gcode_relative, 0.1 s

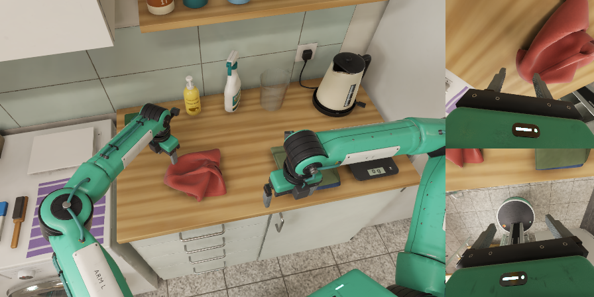R 404 -131 1142, 0 0 -100, 0 -100 0, 110. L 736 157 975, 0 -1 -100, -82 -57 0, 60. Base. Camera 118 116 1871, 54 -14 -83, -28 -96 -2

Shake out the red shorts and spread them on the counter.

T2 G91 G1 X1.9 Y0.1 Z-15.2 A0.0 B0.0 C0.0 S50.3
